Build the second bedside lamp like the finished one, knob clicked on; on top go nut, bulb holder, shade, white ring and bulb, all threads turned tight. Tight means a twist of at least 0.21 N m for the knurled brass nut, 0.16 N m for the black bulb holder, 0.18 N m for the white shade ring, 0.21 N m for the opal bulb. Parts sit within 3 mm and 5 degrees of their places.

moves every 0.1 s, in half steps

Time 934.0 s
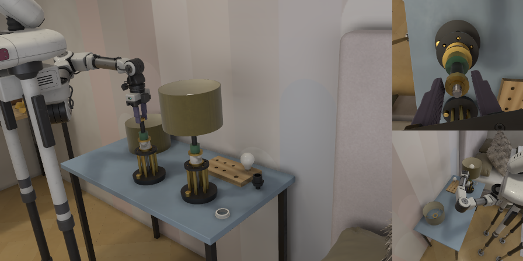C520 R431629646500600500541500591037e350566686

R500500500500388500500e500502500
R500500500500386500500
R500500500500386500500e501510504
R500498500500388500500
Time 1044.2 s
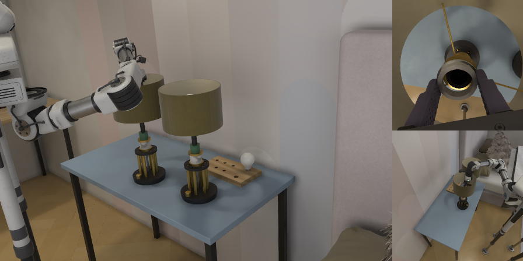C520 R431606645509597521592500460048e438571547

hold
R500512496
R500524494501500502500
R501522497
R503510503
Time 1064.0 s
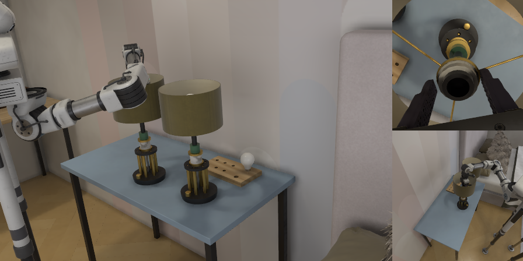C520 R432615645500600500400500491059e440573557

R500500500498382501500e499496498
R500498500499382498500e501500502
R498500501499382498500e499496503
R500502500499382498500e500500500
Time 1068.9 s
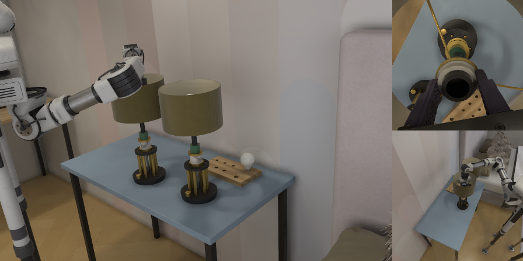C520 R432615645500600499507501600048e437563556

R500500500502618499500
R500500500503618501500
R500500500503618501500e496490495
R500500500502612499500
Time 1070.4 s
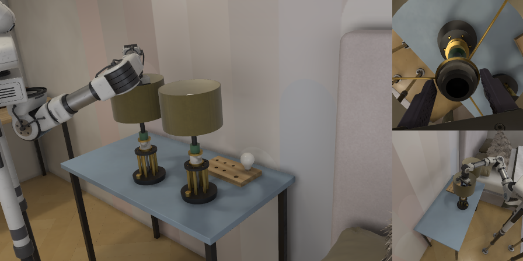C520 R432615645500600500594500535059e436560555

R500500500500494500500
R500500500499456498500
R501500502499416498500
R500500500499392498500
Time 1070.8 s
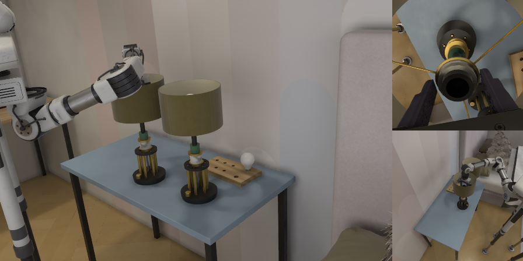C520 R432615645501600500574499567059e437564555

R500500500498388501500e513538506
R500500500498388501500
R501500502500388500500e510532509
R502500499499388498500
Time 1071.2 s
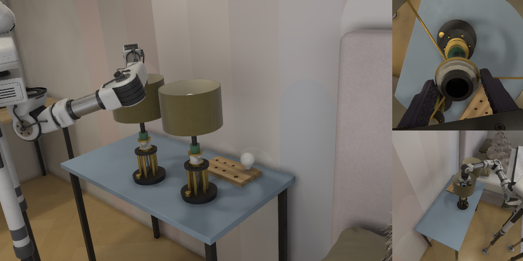C520 R432615645500600500505500600059e440571557

R500500500499388498500e506518504
R500500500499386498500e499496503
R500500500500386500500e498494501
R499500498498388501500e501504502
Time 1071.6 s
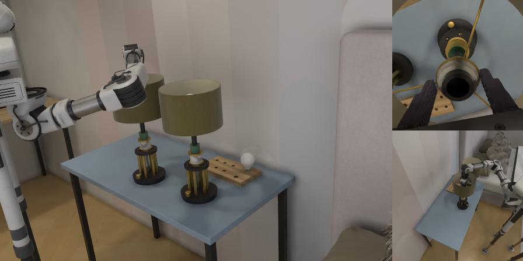C520 R432615645500600500433500574059e440573557

R500500500500388500500e499496503
R500500500499388498500e500500500
R500500500499388498500e501502502
R500500500499388498500e499496503
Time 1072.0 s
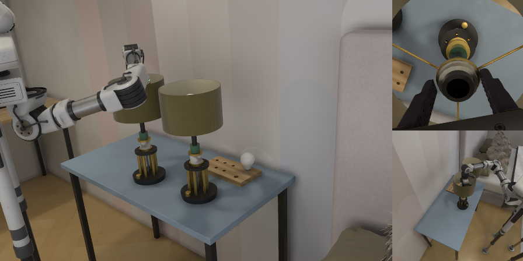C520 R432615645500600500400500506059e440574557

R500500500500394500500e499496503
R500500500500430500500
R500500500500470500500
hold
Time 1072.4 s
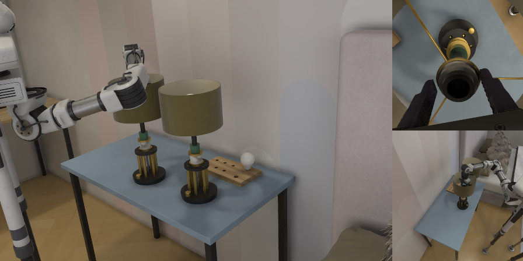C520 R432615645500600500406500465059e440574557

R500500500500500500495
hold
hold
hold
R500500500500502500495
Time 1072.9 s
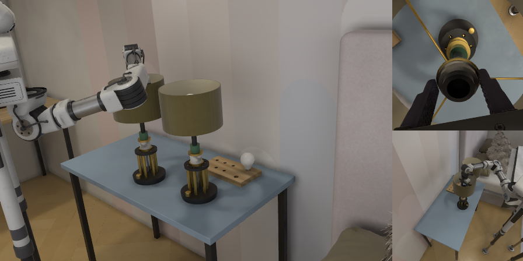C520 R432615645500600500406500465049e440574557

hold
R500500500500500500495
hold
R501500502500506500500
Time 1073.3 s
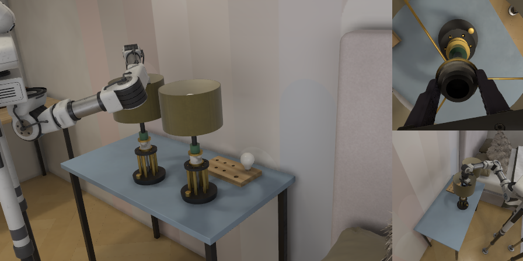C520 R432615645500600500406500465048e440574557

R501500502500536500500
R501500502500570500495e494478496
R501500502500588500500
R501500502500594500500e492470495
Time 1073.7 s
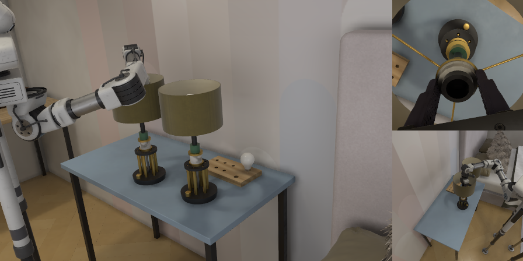C520 R432615645500600500401500511048e439571557

R503500501501594502500
R501500502501588502500e490470495
R503500501500558500500
R503500501500526500500
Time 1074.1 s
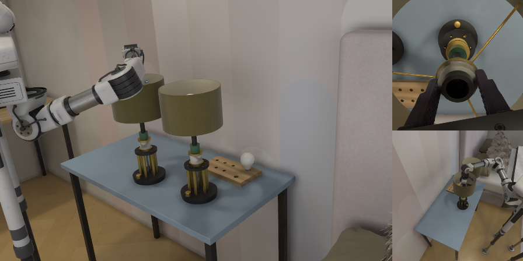C520 R432615645500600499417501556048e438565556

hold
hold
R503500501502504499511
hold
hold
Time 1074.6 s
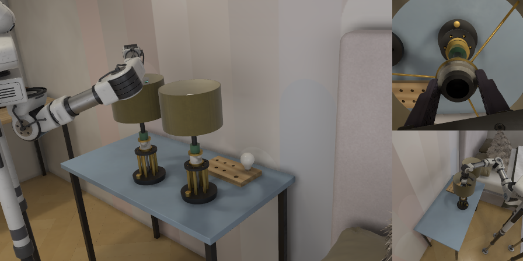C520 R432615645500600500418500557048e438565556

hold
R500500500
hold
R498496501
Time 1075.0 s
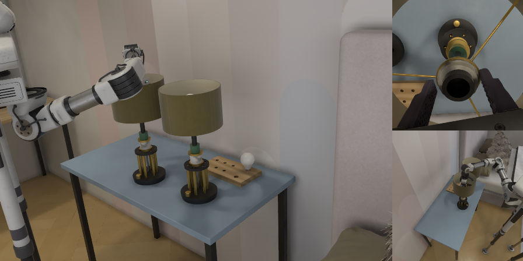C520 R432615645500600500419500558059e438565556

R500474500
R499446498500502500500
R499424496502502499500
R495418493503504501517e485464495
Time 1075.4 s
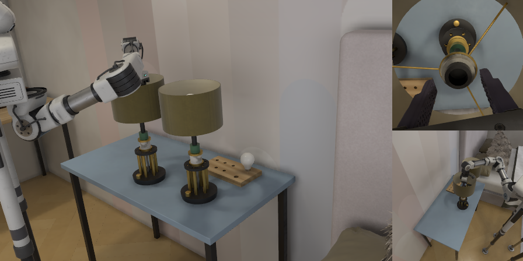C520 R432606645500600501419500559059e436562556

R494418485503504501500e482462487
R492422479503504501500e481464484
R489430472502504499500
R487440464502504499500
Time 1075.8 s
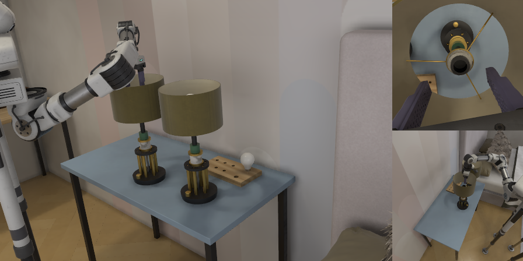C520 R430590641500600503421498561076e433555552

R485450454503504501500
R484460446503506501500
R482472441
R478484436502504499500e480498437
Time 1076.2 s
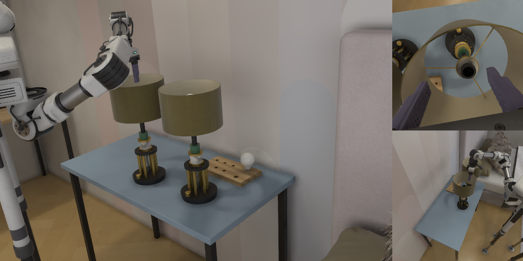C520 R427581631500600505423497564076e430553543

R474498424503504501500e477508423
R472508414503506501500
R472516414501506502500
R472524419498506501500
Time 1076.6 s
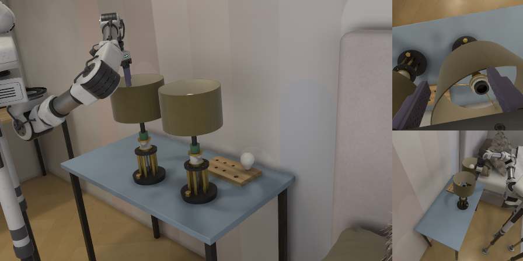C520 R422582615500600507425496566076e425556527

R471534423498506501500
R469544424
R469552430496504501500e468538431
R474558437494506500500e454516434
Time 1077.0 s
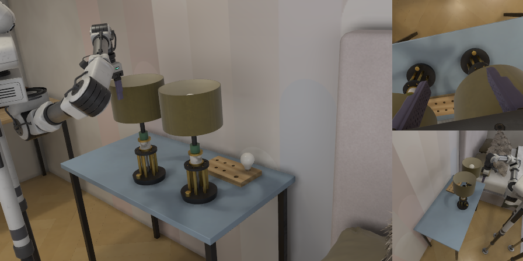C520 R415590600500600506427496569076e419564512

R480562452492506501500e449498444
R487566464492504501500e464502460
R492562479494502500500
R498552488496502500500
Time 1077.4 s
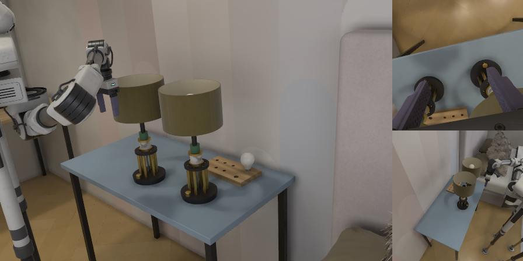C520 R412603592500600501430500571076e412566504

R500530496
R499510498498500501500
hold
hold
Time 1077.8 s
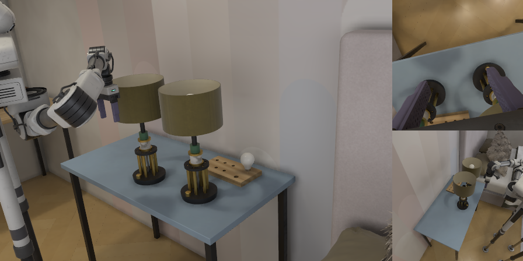C520 R412607591500600499430500571076e412567503

hold
B501499500
B505495498
B511488495
B517481492
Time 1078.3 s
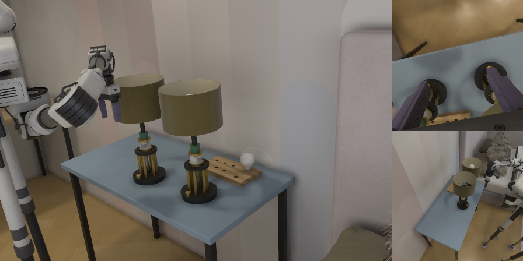C520 R414607590500600499430501572076e415567502

R504502499 B523475490
B528470488
B532465486
B535461484
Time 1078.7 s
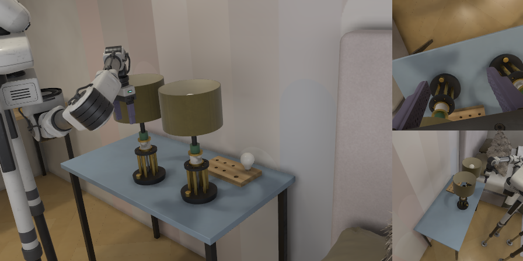C520 R431607580500600499433501574076e428567492

B538458482
B540456481
B541455481
B540455482
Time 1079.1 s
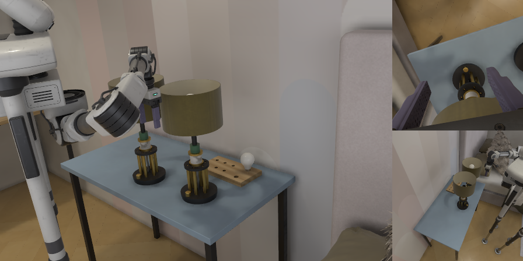C520 R455607564500600499436500577076e447567476

B540456482
B538458483
B536460484
B532464485
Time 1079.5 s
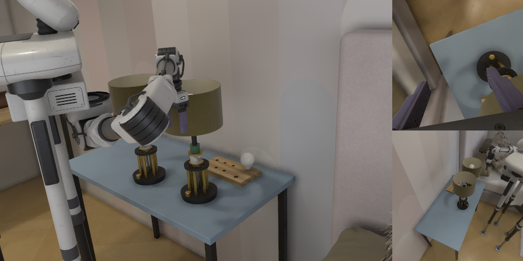C520 R477607547500600500440500580076e466567460

B528469487
B524474489
B519480492
B513486494
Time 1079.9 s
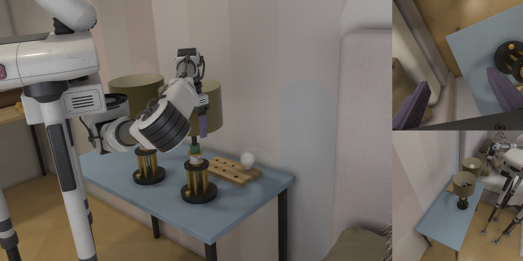C520 R492607536500600500443500582076e477567449

B506493497
hold
hold
hold
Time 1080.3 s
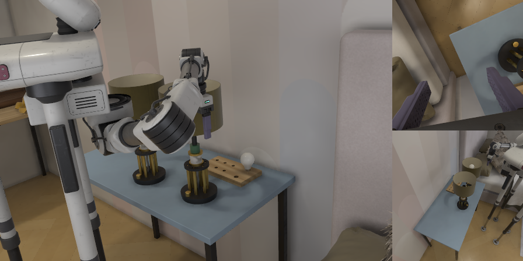C520 R493607534500600500443500582076e479567447

hold
R503502501500498500500
R518516514500488500500
R538532528500478500500
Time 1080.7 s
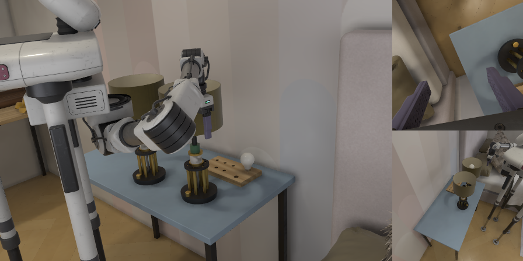C520 R495608535500600499441501581076e480568448

R554544542500468500500
R563550547500462500500
R562552551500460500500
R563554553502460499500e557530549
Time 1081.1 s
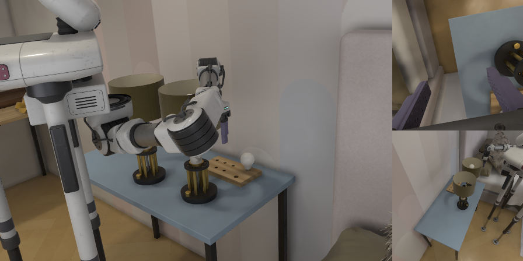C520 R506618544499600499423500564076e493575456

R562552556502460499500e553530550
R561552558501460497500e552532553
R558550564499460498500e554530563
R557548566499460498500
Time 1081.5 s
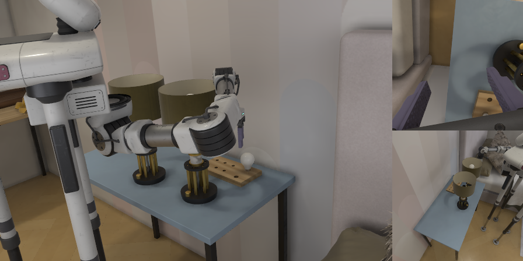C520 R518629556500600499408500540076e504581467

R552546570502460499500
R549546573502460499500
R543546576502460499500
R540544579499458498500e536518578
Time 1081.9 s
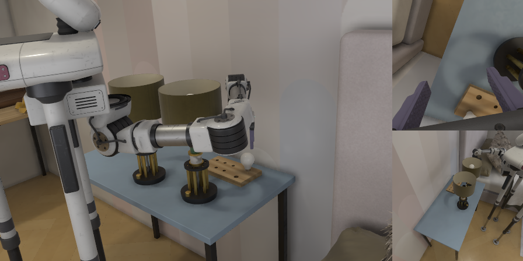C520 R528638570499600499401500513076e513587482

R536542583501460497500e532518578
R532540584502460499500e528518579
R528542586502460499500
R524542587502460499500
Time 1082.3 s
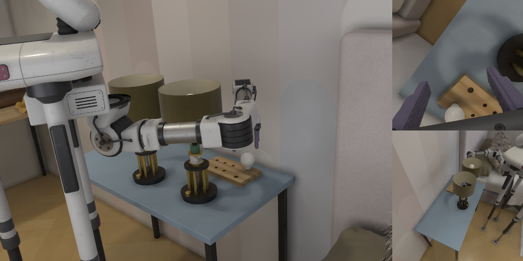C520 R535647587500600499401499485076e519591498

R521540588502460499500
R517538590500460500500
R515538591499460498500e506516590
R513540591501460497500e502512589
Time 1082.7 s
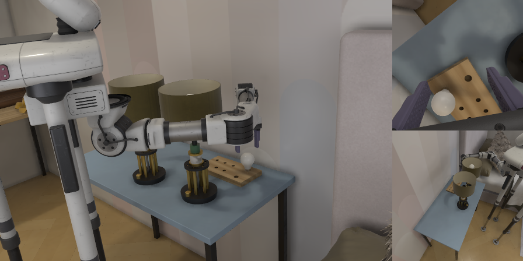C520 R538655604499600499409499458076e521596516

R513538591502460499500e496514591
R510538590502460499500
R509538591502460499500
R508540589501462497500
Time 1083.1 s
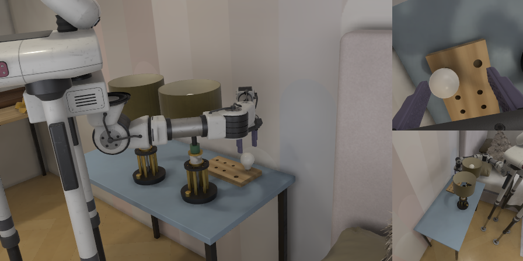C520 R541663622500600499425499434076e519599535

R507534576501468497500
R503526559502476499500
R501512532
R500504511500496500500
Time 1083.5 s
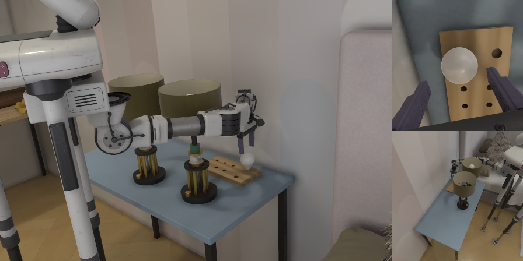C520 R541669635500600499437499422076e515603549

hold
hold
hold
R502516493502500499500
R502536489
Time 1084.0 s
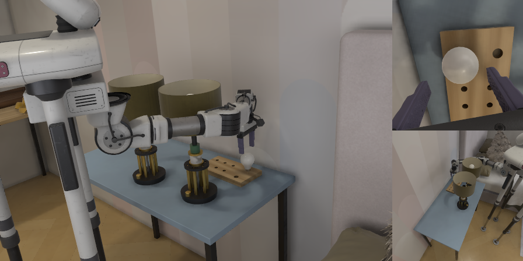C520 R541670634500600500438500422076e515603548

R500554489
R501558497
R500552500
R500538500
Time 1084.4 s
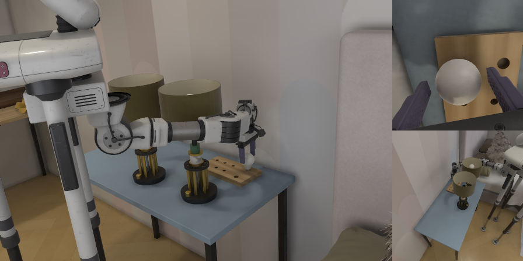C520 R542681633500600500438500422076e515609548

R500520500
hold
hold
R500500500500500500496
hold
